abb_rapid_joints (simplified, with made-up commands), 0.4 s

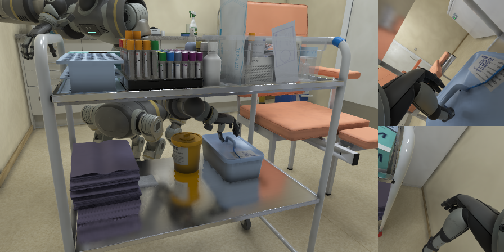R joints 143 19 -85 133 -120 107 -72, 597 29 837, -1 0 -100, 100 0 -1, 81, tips 13 -10 103, 18 89 104, 3 90 105, -11 90 102, -24 88 86. L joints 47 18 53 85 -46 -94 73, 337 669 554, -39 14 -91, 63 -68 -37, 43, tips 13 -6 104, 18 -62 106, 4 -60 105, -11 -66 102, -24 -62 92. Torso joints 19. Camera 1286 944 910, -86 -41 -31, -43 90 1
T_ROB_R: MoveAbsJ [143.1,19.1,-85.3,133.3,-119.6,106.5,-71.5], v10, fine, tool0;
T_ROB_R: g_MoveTo 80.6;
T_ROB_R: Set_thumb [12.5,-10.3,103.3];
T_ROB_R: Set_index [17.8,89.0,104.3];
T_ROB_R: Set_middle [3.3,89.6,105.3];
T_ROB_R: Set_ring [-10.6,89.9,102.2];
T_ROB_R: Set_little [-23.7,87.8,85.8];
T_ROB_L: MoveAbsJ [47.3,18.2,52.8,84.5,-45.8,-93.9,73.0], v10, fine, tool0;
T_ROB_L: g_MoveTo 42.6;
T_ROB_L: Set_thumb [13.0,-6.0,103.8];
T_ROB_L: Set_index [18.1,-62.0,105.6];
T_ROB_L: Set_middle [3.6,-60.3,105.1];
T_ROB_L: Set_ring [-10.5,-65.6,101.8];
T_ROB_L: Set_little [-23.9,-62.2,92.0];
Set_torso [19.4];

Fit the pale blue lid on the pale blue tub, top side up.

T_ROB_R: MoveAbsJ [143.2,19.0,-85.3,133.3,-119.6,106.5,-71.5], v10, fine, tool0;
T_ROB_L: MoveAbsJ [38.9,7.9,56.0,104.6,-44.9,-98.5,67.8], v300, fine, tool0;
T_ROB_L: g_MoveTo 46.1;
T_ROB_L: Set_thumb [12.9,-9.3,104.6];
T_ROB_L: Set_index [17.6,-67.7,105.2];
T_ROB_L: Set_middle [3.6,-67.3,105.1];
T_ROB_L: Set_ring [-10.5,-69.1,101.8];
T_ROB_L: Set_little [-22.8,-69.4,92.1];
